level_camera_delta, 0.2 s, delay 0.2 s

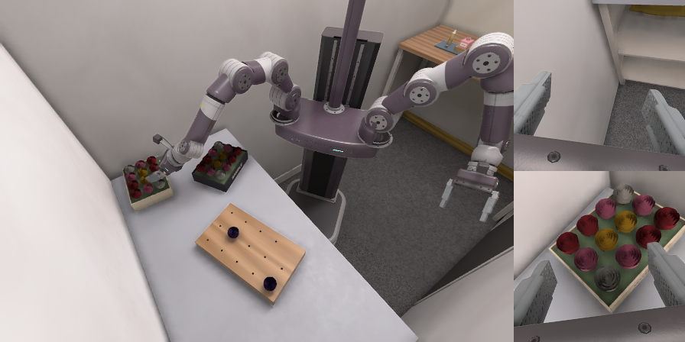R -423 734 641, -78 60 14, 18 0 98, 94. L 606 729 420, -37 65 -66, -62 35 70, 94. Base. Camera 904, -4 77 64, 100 5 0

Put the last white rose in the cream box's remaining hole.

R508477499500500500500 L500500500500500500500
